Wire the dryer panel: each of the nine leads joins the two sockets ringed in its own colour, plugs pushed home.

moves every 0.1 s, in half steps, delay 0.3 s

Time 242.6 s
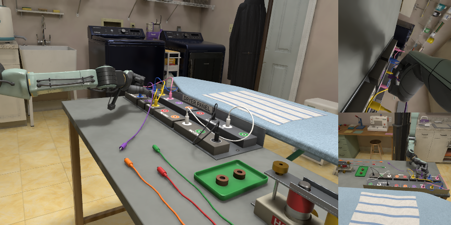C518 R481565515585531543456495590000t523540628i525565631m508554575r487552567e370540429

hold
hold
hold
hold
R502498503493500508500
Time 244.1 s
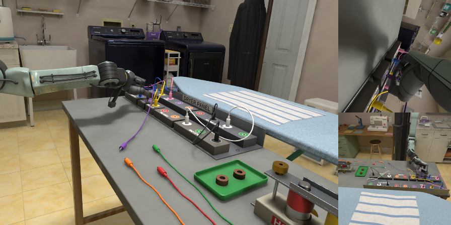C518 R482568515583539540456502590000t523540628i526565631m508554576r487552567e372539430

Rt503514494i502487492
Rt504518491i504483489
R502508499504500502500t505526485i506476482m500500501r500499501
R502508496506500505500t505528483i505473479r500499500
R500506497505500504500t506529482
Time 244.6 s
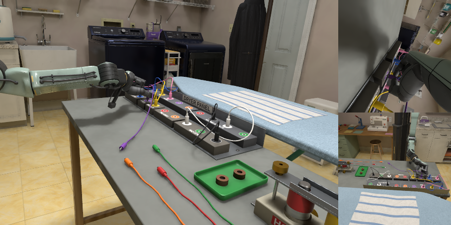C518 R482569515583539540456502590000t523541628i526565631m508554576r487552567e372539430

R500508500504500502500m500500499
R500514500
R500522500
R500526500
R498530501
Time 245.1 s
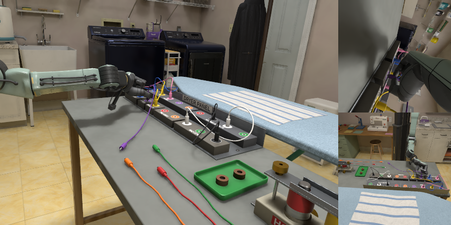C518 R482569515582539542456497590000t522541628i525565631m508554576r487551567e372539429

R500530500t505528483
R500534500
R500534500
R501532502498500501500
R501530502
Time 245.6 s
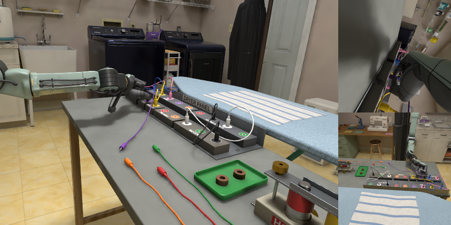C518 R482571515582538542456497590000t520542628i525565632m508554575r487551567e373539430

hold
R501526502
R501516502
R501502502
R501496502
R501494502
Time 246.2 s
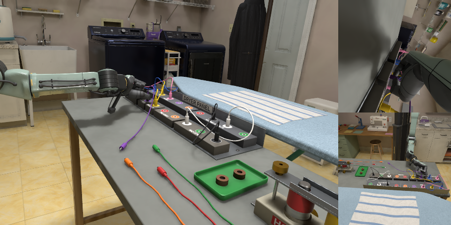C518 R482571515582539542456496590000t519542628i525565632m508554575r487551567e372539429

hold
Rt505525485i506474481r500501500
Rt506528482i507472478
hold
Rt504522487i505478484
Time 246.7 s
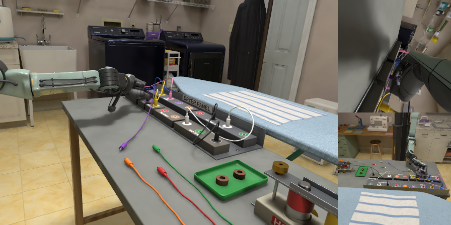C518 R482571515582539542456497590000t520542628i525565632m508554575r487551567e372540429

R502500499t501508497i501492496
R500504500t500499500i500500501
Ri500501500
Rt500499500
R503504500i500501499
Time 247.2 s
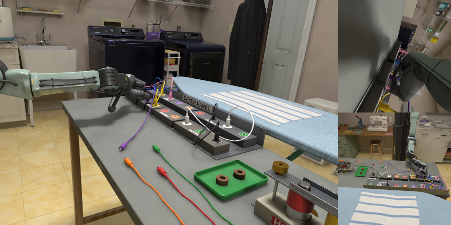C518 R482571515582539542456497590000t520542628i525565632m508554575r487552567e372539429

R500504500t501497500i500503500
R492498496t501493500i499508499m500499504r500498503
R481492489t502490500i498513499m500498508r500499506
R468480479498504504500t501490502i498512499m500499510r500499506
R460470468496508508500t501491500i499510499m500499508r500499507
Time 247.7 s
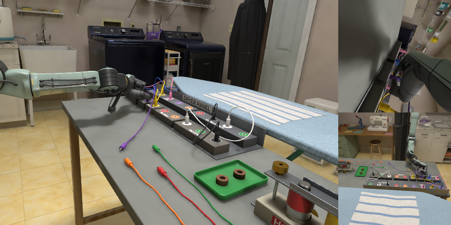C518 R482571515582539542456497590003t520539629i524568632m508554575r487552567e372539429

R467470460493514518500t500492501i499509499m500500506r500499506
R477474454491520525500t500495499i499506500r500498505
R491478449490528530500t500499499
R498484446490532533500
R502486443491536535500t500502500m500500501
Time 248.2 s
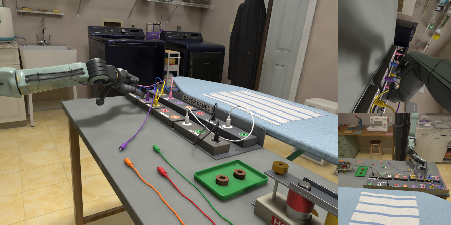C518 R473565506581549533464496593026t522524629i522586630m508552588r487550578e362540425

R505488431494542538500
R509488420498550540500
R510486409502558542500
R512486397506562544500
R510486389511566540500
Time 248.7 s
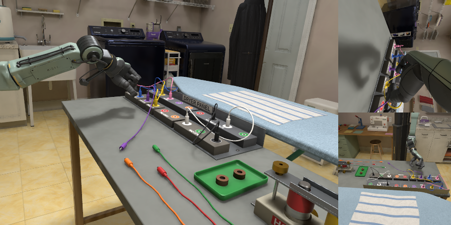C518 R472562490569572507493496600026t522525629i522588631m508552589r487548579e361540425

R512486385513568536500
R512486382515570529500
R512486382517570525500
R509488381520570522500
R510486379522570518500
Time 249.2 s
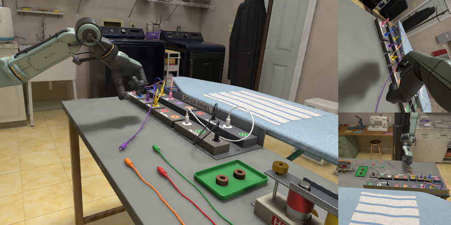C518 R473559461533593484551496586026t522525629i522588631m508552590r487548579e366540425

R510486379523570513500
R510486379520570510500
R508488377521572507500
R508486377522570503500
R506486377520570500500
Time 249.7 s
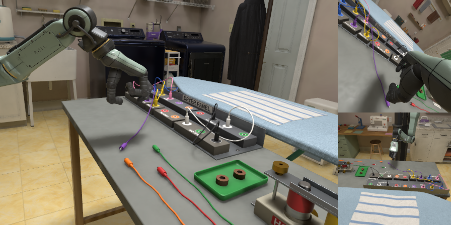C518 R474556428506600493594497535026t522525629i522588631m508552590r487548579e369540423

R506486377519570498500
R507488378516570495500
R507486378515570493500
R507486378513570490500
R507488378510570490500
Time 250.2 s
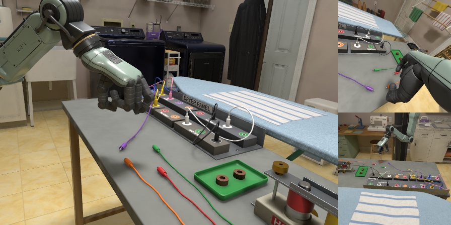C518 R476552396505599512595499469026t522525629i522588631m508552590r487548579e373539419

R507486378507570489500
R507486381505568491500
R507488388504564492500
R506488397501558494500
R505490415499548496500
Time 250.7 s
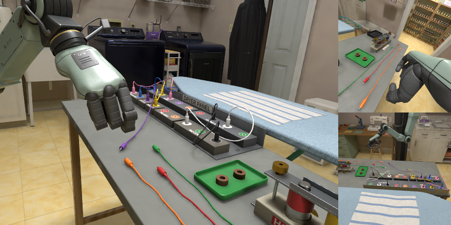C518 R478547359526595515550500413026t522525629i522588631m508552590r487548579e381537411

R505492435499536498500
R506494455497524500500
R504496472497514500500
R502498486498508501500
hold
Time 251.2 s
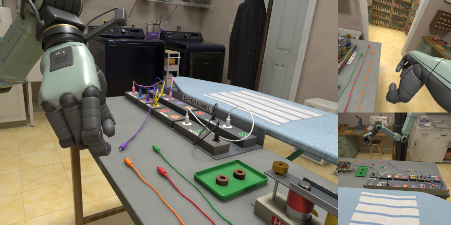C518 R480545337534594504509501400026t522525629i522588631m508552590r487548579e389534405

R500500500500500500500
hold
hold
B500500504
B500500511
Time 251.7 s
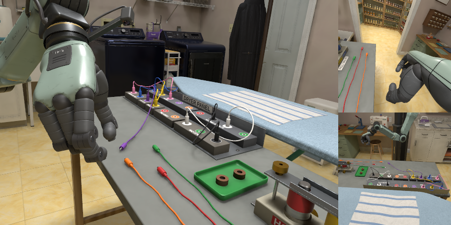C518 R480544333534594501502500400026t522525629i522588631m508552590r487548579e392533403

B500500520
R500500503 B500500528
B500500536
R501500502 B500500542
R501500502 B500500548
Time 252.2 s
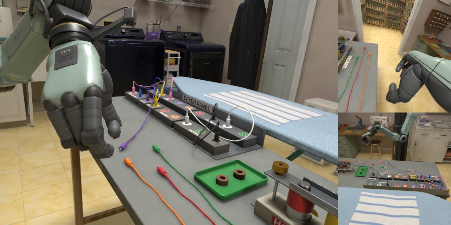C518 R482544337534594502505500400026t522525629i522588631m508552590r487548579e392533404

B501500554
B501500559
B501500563
B501500564
B501500565
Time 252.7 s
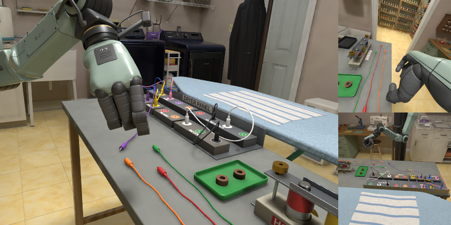C518 R492544359533594508522500402026t522525629i522588631m508552590r487548579e391533411

B501500566
B501500565
B501500563
B501500560
B501500555
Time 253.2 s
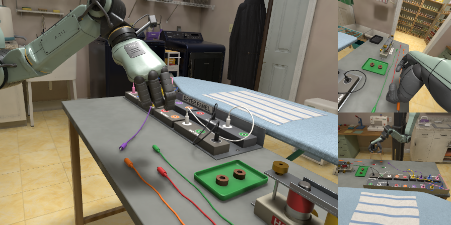C518 R499544398530594516547500412026t522525629i522588631m508552590r487548579e388533421

B501500550
B501500544
B501500538
B501500531
B500500523
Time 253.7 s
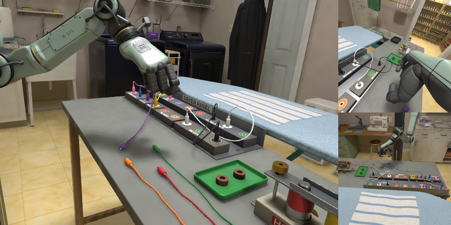C518 R497544426526594522564500423026t522525629i522588631m508552590r487548579e384533427

B500500515
R500500497 B501500506
B508500500
B521499499
B535500504
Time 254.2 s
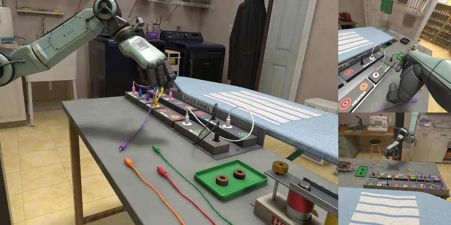C518 R494544442524594525572500430026t522525629i522588631m508552590r487548579e382533430

B542500510
B541501509
B534501508
B520501507
B506501502
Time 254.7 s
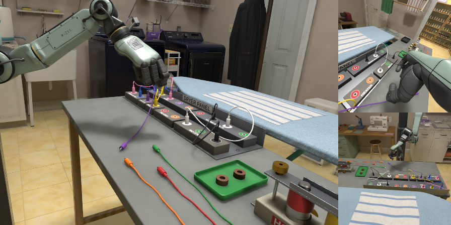C518 R488544451524594525571501430026t522525629i522588631m508552590r487548579e376533441

B499501488
B499501470
R500500497 B500501455
B500501448
B500501447
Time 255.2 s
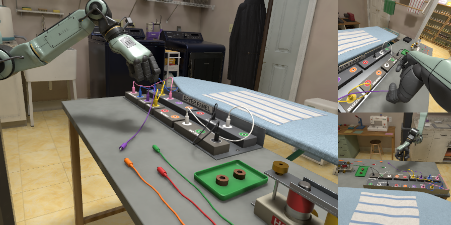C518 R483544460524594524571500430026t522525629i522588631m508552590r487548579e371533449

R500500497 B500501451
B500501459
B500501471
R500498503 B500501486
R498498504
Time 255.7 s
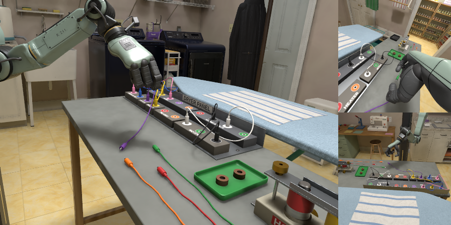C518 R487544434528594520557500418026t522525629i522588631m508552590r487548579e375533444

R500500503
hold
hold
hold
B500500500
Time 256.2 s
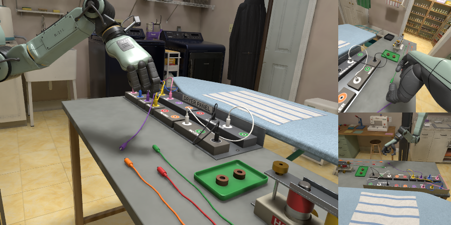C518 R487544426529594518553500415026t522525629i522588631m508552590r487548579e376533442

hold
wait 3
R495506496500504503500t500498500i500502500
R488514494496508505500
R476528488494512512500t500498500
R467544483492518519500
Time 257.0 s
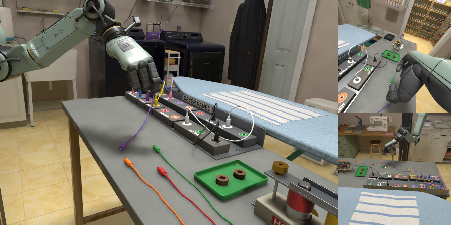C518 R487544426529594518552500415026t522525629i522588631m508552590r487548579e376533442

R456560476490526523500
R445572472489530529500
R444572470492530529500
R451564472494528528500
R459552476496522524500
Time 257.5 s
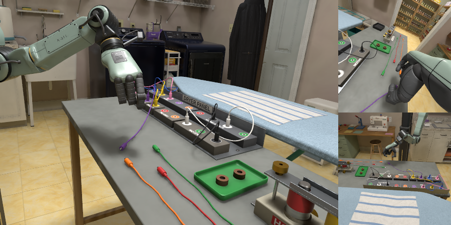C518 R478556421516598508536501407029t522523629i522590631m508552590r487548579e374533443

R468542482496516518500
R479528489497512512500
R486516495499508508500
R493506498
hold
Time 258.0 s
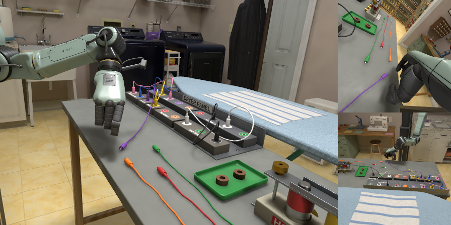C518 R465571414496600502515502401029t522523629i522590631m508552590r487548579e375533443

hold
R500500500
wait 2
R510508497498508501500t500503500i500497500
R519516495498518501500t500504500i500496500
R529526495497526500500i500495500
R532536496497528500500t501504500i501495500
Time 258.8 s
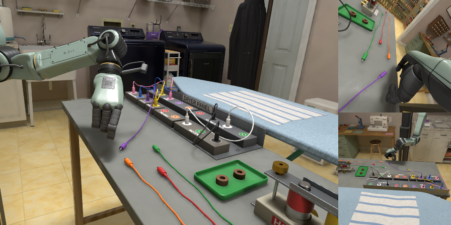C518 R464573414493600502513503401029t522523629i522590631m508552590r487548579e375533443

R522532496497520500500t501504500i501495500
R509522498i501495500
R502510499499502498500t500503500i501495500
Ri500495500
Rt500503500i500501500
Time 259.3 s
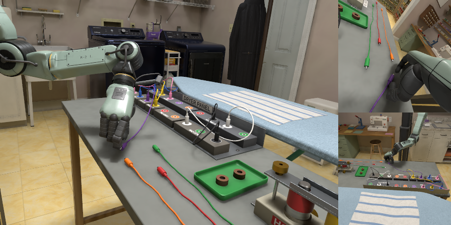C518 R471581412493600501491500400019t523529629i523582631m508552590r487548579e387528443

Rt499503500
Rt500503500
hold
Ri500496499m500500499
R500502500t500502499i500494498m500500497r500500497
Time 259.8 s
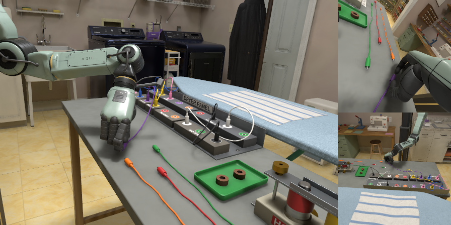C518 R471581412493600500491500400013t522534628i523580631m508552590r487548579e387528443

Rt500504498i501492497m500499496r500500496
Ri501495498m500500496
Rt501504499m500500496r500500497
Rt501505499i501496499m500500496r500500497
Rt501506499i501495499m500500496r500500497
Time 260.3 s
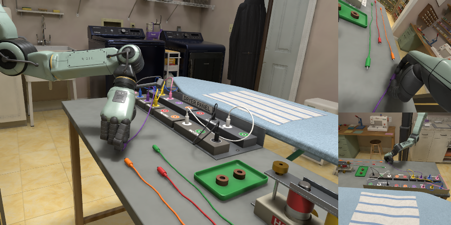C518 R471582412493600500491500400009t522536628i524576629m508552586r487548576e387528443

Rm500500496r500501497
Ri501494498m500500496r500501497
hold
Rt501506498m500501497r500501497
R500502500
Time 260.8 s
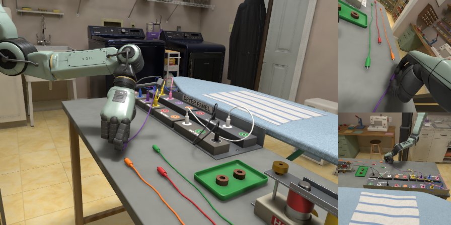C518 R471581412493600500491500400009t522536628i524575630m508552580r487549572e387528443

R500496500500490500500
R502492499500476500500m500501499r500502499
R505490496500454500500
R506488495500436500500
R505492494500426500500
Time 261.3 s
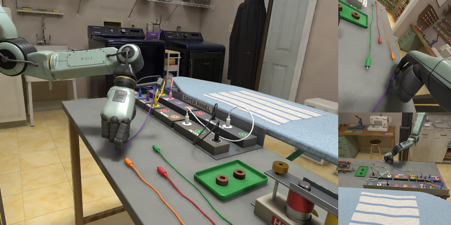C518 R471581412493600500494500400009t522536629i524575630m508553576r487550568e386528443

R505498494500422500500
R506502495499424498500
R506506495500430497500
R505508496500448497500
R503510498500468497500
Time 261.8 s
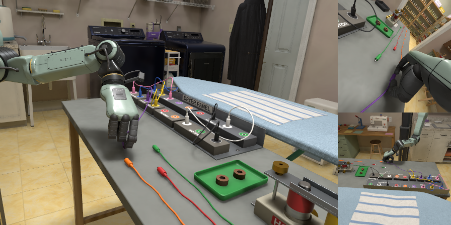C518 R472579411493600497551501414009t522536629i524575630m508554576r487552568e372534441

R502508499502484499500
hold
hold
Ri500495499
Rt500502499i500498499
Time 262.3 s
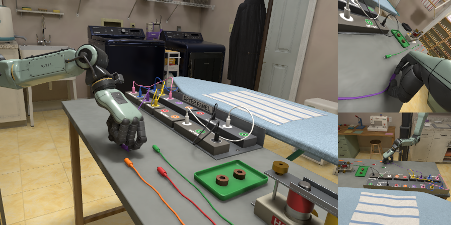C518 R474581410496600494582500442009t522536629i524575630m508554576r487552568e364537439

Rt500499500i500501500
hold
Rt500498500
Rt500497500i500503500m500499503r500499502
Rt500494500i499507500m500499507r500497507
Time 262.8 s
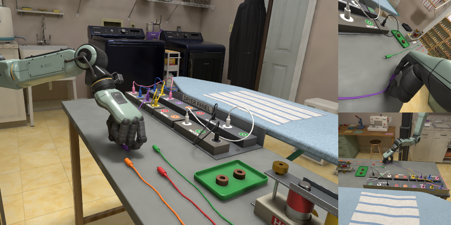C518 R474581410496600495582500442009t522536629i524575630m508554576r487552568e364537439

Rt500492500i499510500m500500507r500497508
Rt500492501i499509500m500500507r500498508
Rt500495500i499505500m500500507r500499505
Rr500500503
Rr500500502
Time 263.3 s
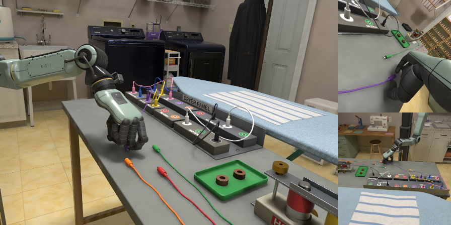C518 R474581410496600495582500442019t522530628i523582630m508553582r487549574e364537439

Rm500500501
R500498500
R500496500
R500488500500502500500m500500501
R500480500500508500500
R497472502503520498500
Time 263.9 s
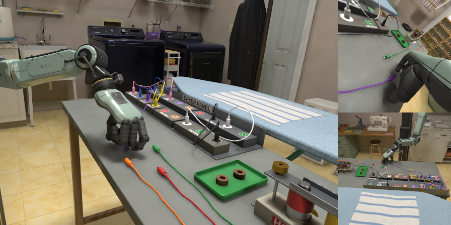C518 R474581410496600495582500442026t522525628i522587630m508553589r487548579e364537439

R494470505508534494500
R492478506511550491500
R489490509514562489500
R487500510512566486500
R487504510511568484500
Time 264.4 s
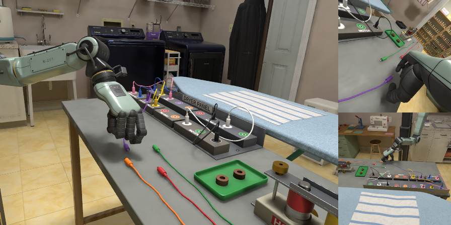C518 R473575411498600498572500431026t522525628i522587630m508553590r487548579e366536440

R489506511508568481500
R490504513505568481500
R490504513504568482500
R490504513501568482500
R490506513498566481500
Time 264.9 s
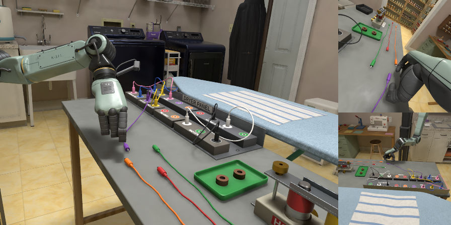C518 R471575414515599505518502402026t522525628i522587630m508553590r487548579e368536442

R490506513497562482500
R491504512496558485500
R495502509496548488500
R495502506495536491500
R496502505496524495500
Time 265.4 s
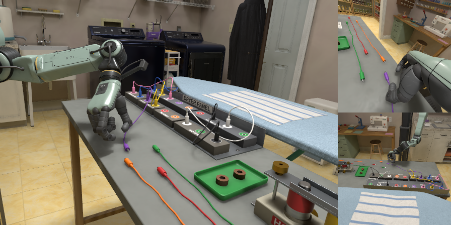C518 R468576416532594489457505410026t522525628i522587630m508553590r487548579e374534446

R500502503498514497500
R500500500
hold
hold
hold
